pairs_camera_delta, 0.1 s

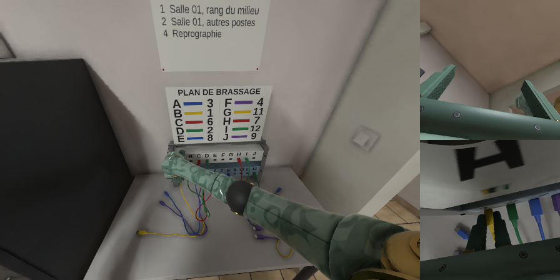R -151 198 727, -4 51 86, 100 -3 6, 13. L -390 182 22, 13 -87 -47, 78 39 -50, 110. Base. Head -25 32. Camera 1467, 0 -85 -53

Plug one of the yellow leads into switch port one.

R: position x=+0 y=-5 z=+9 rotation rx=+0.5 ry=+0.0 rz=+0.1 grip=-13 | L: position x=+0 y=-1 z=+2 rotation rx=-0.1 ry=+0.0 rz=+0.0 | base forward=+0 left=+0 turn_left=+0.0
